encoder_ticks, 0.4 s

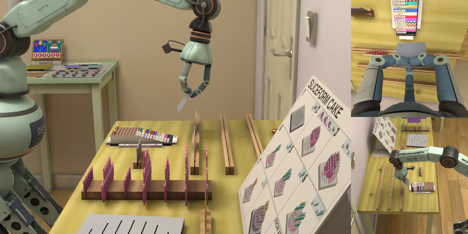R joints 13 47 55 -7 81 -72, 567 -177 139, -21 -11 -97, 47 86 -20, 3, tips 0 -10 133, 9 4 133, -7 5 144. Torso joints 258. Base. Camera 602 -1570 463, -5 96 -27, 100 5 -2
2200,2578,2670,1966,2966,1226,3,0,-10,133,9,4,133,-7,5,144,258,0,0,2048

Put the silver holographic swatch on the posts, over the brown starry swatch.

2214,2629,2665,1914,3113,1228,0,0,-9,133,8,4,133,-2,2,141,258,0,0,2048
